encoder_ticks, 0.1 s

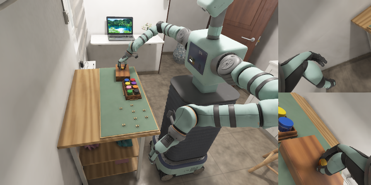R joints 36 89 -54 104 73 -34 38, 476 -416 73, 0 0 -100, 98 17 0, 15, tips 13 23 105, 21 51 106, 5 52 106. L joints 46 102 -60 121 65 -60 99, 442 437 146, 0 0 -100, -90 -43 0, 50, tips 12 -8 104, 20 -70 105, 5 -70 105. Torso joints 250. Base. Camera 617 729 695, -20 -77 -60, -98 21 6
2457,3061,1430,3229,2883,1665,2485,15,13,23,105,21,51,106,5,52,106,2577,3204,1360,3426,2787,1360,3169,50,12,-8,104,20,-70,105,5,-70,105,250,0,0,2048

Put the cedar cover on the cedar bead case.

2457,3062,1430,3230,2883,1665,2485,0,13,29,104,20,45,105,5,50,104,2577,3204,1360,3426,2787,1360,3169,51,12,-8,104,20,-71,105,5,-71,105,250,0,0,2048
